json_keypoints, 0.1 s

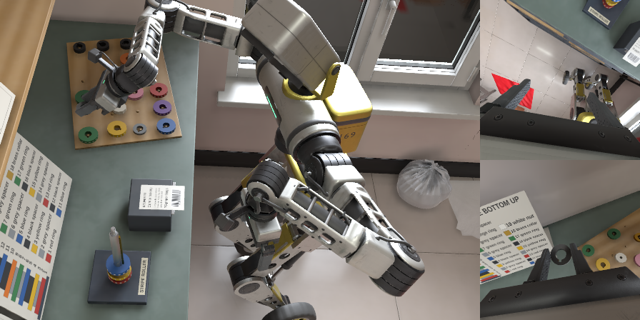R 551 -134 265, 64 -29 -71, -41 -91 0, 38. L 260 337 285, 0 0 -100, 0 -100 0, 110. Base. Camera 552 880 1323, -24 -57 -78, -96 28 9
{"right": {"points": [473.8, -98.8, 350.2, 562.9, -107.2, 265.2, 538.9, -160.4, 265.3]}, "left": {"points": [259.7, 337.3, 405.1, 259.8, 272.5, 285.1, 259.6, 402.5, 285.2]}, "base": [0.0, 0.0, 0.000]}

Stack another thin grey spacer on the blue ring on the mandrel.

{"right": {"points": [487.0, -59.6, 355.2, 568.1, -87.6, 270.7, 559.2, -106.1, 270.8]}, "left": {"points": [259.8, 337.4, 405.5, 260.0, 272.4, 285.4, 259.8, 402.4, 285.5]}}
